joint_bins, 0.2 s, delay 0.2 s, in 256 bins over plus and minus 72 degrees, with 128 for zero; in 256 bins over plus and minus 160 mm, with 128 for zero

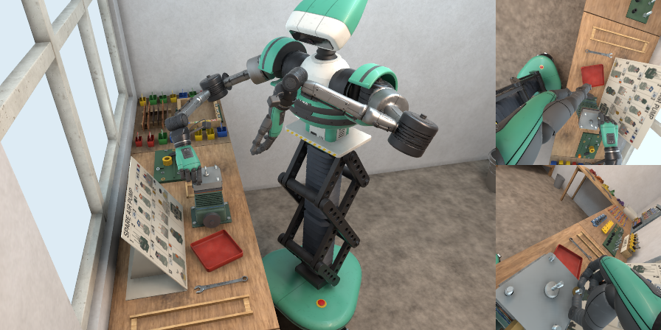R joints 55 48 -58 92 91 -65 -42, 493 -139 188, 0 0 -100, 27 96 0, 4, tips 17 33 107, 18 60 108, 6 44 65, -10 42 58, -21 41 53. L joints 99 59 -72 122 -76 80 -2, 417 76 455, 39 -82 -41, 11 -40 91, 10, tips 69 -88 87, 29 -109 120, 5 -116 127, -18 -110 121, -41 -93 104. Torso joints 381. Base. Camera 1068 918 1057, -50 -66 -56, -78 63 -4

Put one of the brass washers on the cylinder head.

128 128 128 128 128 128 128 25 128 126 128 128 130 128 128 128 128 128 128 128 128 128 128 128 128 128 128 128 128 128 26 128 128 128 128 128 128 128 128 128 128 128 128 128 128 128 128 128 128 128
